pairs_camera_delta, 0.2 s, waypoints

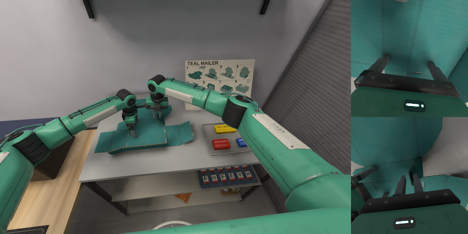R -104 -6 793, -10 70 70, 99 -2 15, 20. L -227 59 792, 0 70 72, 12 71 -69, 110. Base. Head -6 46. Camera 625, 0 -70 -72

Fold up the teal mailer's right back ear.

R: position x=-14 y=+16 z=+15 rotation rx=+0.3 ry=+0.4 rz=+0.0 | L: position x=+0 y=+14 z=+12 rotation rx=-0.1 ry=+0.2 rz=+0.3 grip=+1 | base forward=+0 left=+0 turn_left=+0.0 | head pan=+0.1 tilt=+0.0
